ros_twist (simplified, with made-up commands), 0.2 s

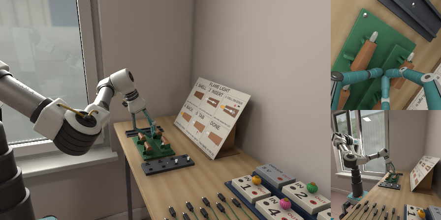R 624 -20 51, 42 1 -91, 91 2 42, 3, tips 0 -13 200, 6 2 199, -5 2 199. Base. Camera 347 -911 492, 34 88 -33, 94 -35 0

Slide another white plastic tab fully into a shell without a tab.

twist: {linear: {x: 0.014, y: -0.002, z: 0.000}, angular: {x: -0.02, y: -0.03, z: -0.04}}
gripper: {position: 0.000}
thumb: {thumb_x: 0.000, thumb_y: 0.000, thumb_z: 0.000}
index: {index_x: 0.000, index_y: 0.000, index_z: 0.000}
middle: {middle_x: 0.000, middle_y: 0.000, middle_z: 0.000}
cmd_vel: {linear: {x: 0.000, y: 0.000}, angular: {z: 0.00}}
